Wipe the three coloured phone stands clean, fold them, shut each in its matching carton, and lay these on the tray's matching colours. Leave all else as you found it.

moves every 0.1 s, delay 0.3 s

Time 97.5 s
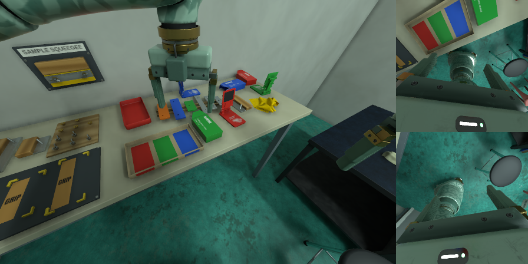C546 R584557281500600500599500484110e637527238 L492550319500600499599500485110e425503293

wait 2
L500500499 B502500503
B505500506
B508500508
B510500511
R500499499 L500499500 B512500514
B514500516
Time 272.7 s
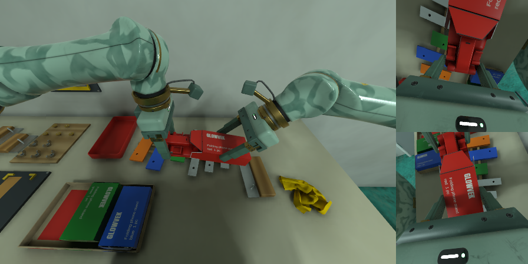C546 R515571307431572501501500600077e619536277 L482572307506600499499499400073e406526295

L513500499
hold
hold
hold
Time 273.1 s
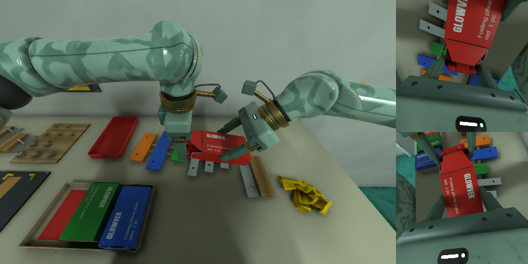C546 R515571307431572501501500600077e619536277 L491573307500600500499500400073e419523299

R500500499500501500490 L500499499500500501514
hold
R500499500
hold
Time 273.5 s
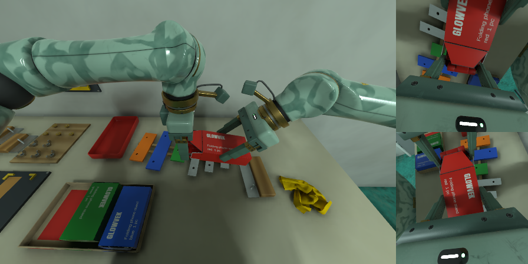C546 R515571307431572501501500600077e619536277 L492573307500600500499500400073e420523299

L499500500500500498500
L491498499500500492500
L481496499500499486500e457523490
L476496499500499479500e446536483
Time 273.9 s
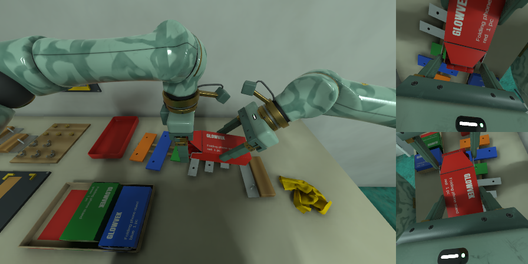C546 R515571307431573501502500600076e619536277 L492573307500600500499500400087e420522299

L479497499499500474460
L488498499499500472460
L499499500500500472460
L511501500500500480467
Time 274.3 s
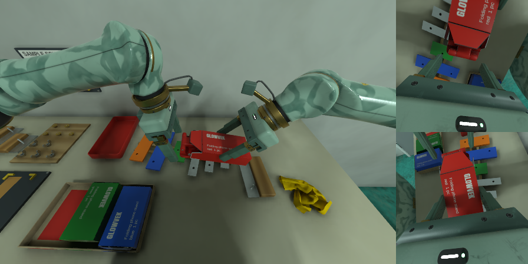C546 R515571307431572501502500600076e619536277 L486572307520598500500500400087e405532295

L520503499500500488500
L524504499500500494500
L521504499
L515503498
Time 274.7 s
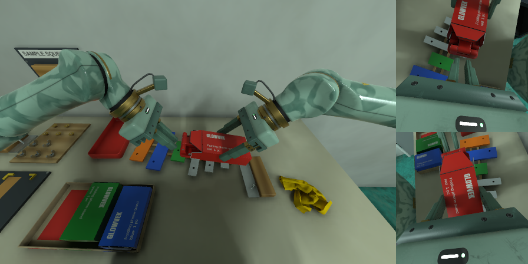C546 R515571307431573501502500600076e619536277 L486571307556583499500499400014e390549285

L507502499
L498504499
L492508499
L495510499
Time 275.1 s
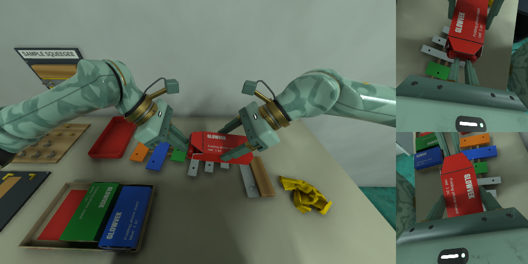C546 R516571307432573501501500600076e619535277 L493573307559581499500499400014e394552288

L502508500
L507504500
L509501499
L510499499
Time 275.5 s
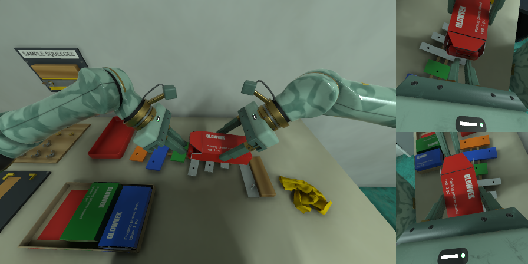C546 R515571307431572501502500600076e619536277 L491576307559580499500499400014e393554287

L511499499
L513500499
L514499499500500498500
L505495499500500494500
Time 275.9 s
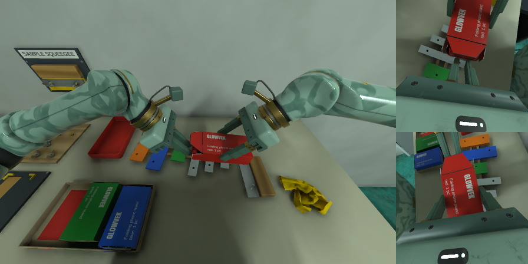C546 R516571307432573501501500600076e619535277 L494577307559581499500499400014e395554289

L496491499500500490500
L496492499500499488500
L503495500500499489500
L513500500500500492500
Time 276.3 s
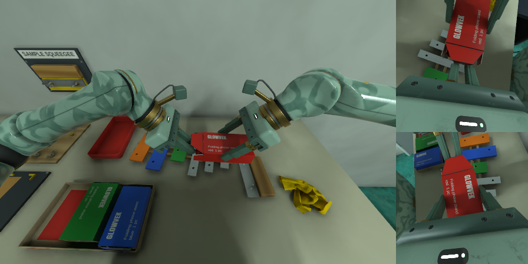C546 R516571307432573501501500600076e619535277 L497575307563578499500499400014e397555290

L520502499500500495500
L518502498
L508501498500500500500
L494499497500501507500
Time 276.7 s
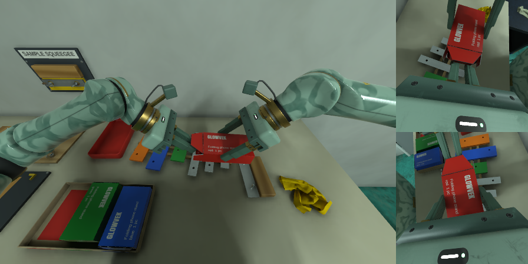C546 R516571307432573501502500600076e619535277 L499574307573569500500499400014e394561286

L478494499500500515500
L469492500500500523500
L470492499500500528540
L481494499500500532540
